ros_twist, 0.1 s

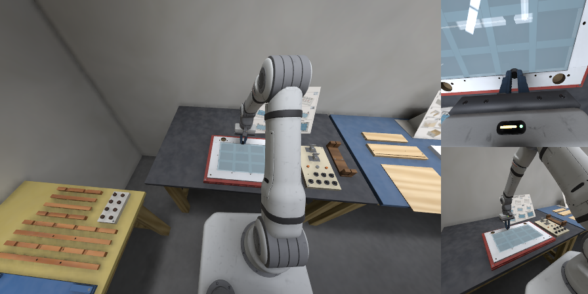R 588 33 75, -1 -1 -100, 7 100 -1, 12. Base. Camera 0 152 738, 63 2 -78, 3 -100 0

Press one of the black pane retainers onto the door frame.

twist: {linear: {x: 0.076, y: 0.148, z: -0.012}, angular: {x: 0.00, y: 0.00, z: 0.00}}
gripper: {position: 0.000}
cmd_vel: {linear: {x: 0.000, y: 0.000}, angular: {z: 0.00}}
